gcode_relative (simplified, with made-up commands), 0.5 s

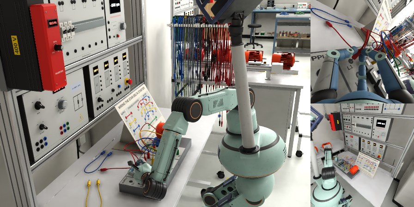R 367 358 89, 62 -77 -14, -75 -64 19, 6, tips 0 -21 146, 5 1 146, -5 3 147. Base. Camera -168 1511 881, 33 -87 -36, -94 -34 -3

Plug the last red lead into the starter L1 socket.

G91 G1 X0.3 Y-0.5 Z-2.8 A0.0 B0.0 C0.0 S9.3
